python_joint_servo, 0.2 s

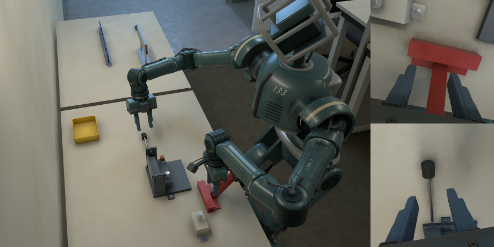R joints 56 48 -50 91 81 -94 119, 496 -252 76, 0 27 -96, -100 -8 -2, 40. L joints 87 42 -93 122 -95 87 -104, 363 130 85, 0 0 -100, -8 -100 0, 44. Torso joints 302. Base. Camera 746 875 1077, -27 -71 -65, -94 34 1
right.servo_j([0.979, 0.843, -0.868, 1.593, 1.412, -1.649, 2.085])
right.gripper.move(0.040)
left.servo_j([1.511, 0.732, -1.625, 2.132, -1.663, 1.518, -1.813])
left.gripper.move(0.044)
torso.move(0.302)
base.move(0.000, 0.000, 0.000)

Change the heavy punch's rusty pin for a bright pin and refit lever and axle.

right.servo_j([1.043, 0.778, -0.904, 1.621, 1.407, -1.729, 1.954])
left.servo_j([1.538, 0.805, -1.600, 2.045, -1.619, 1.537, -1.976])
